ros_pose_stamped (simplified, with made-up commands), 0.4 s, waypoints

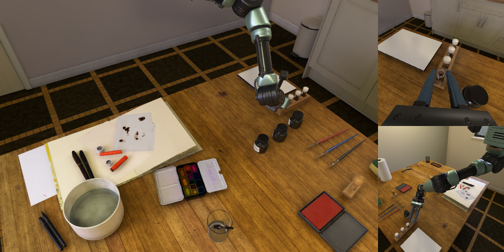R 248 437 45, -47 61 -64, 79 61 0, 27. Camera 935 -113 746, -67 18 -72, 25 97 0
pose: {position: {x: 0.2482, y: 0.4369, z: 0.0445}, orientation: {x: -0.400, y: -0.814, z: -0.186, w: 0.379}}
gripper: {position: 0.0272}

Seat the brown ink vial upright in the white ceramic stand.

pose: {position: {x: 0.2482, y: 0.4369, z: 0.0445}, orientation: {x: -0.400, y: -0.813, z: -0.186, w: 0.379}}
gripper: {position: 0.0142}
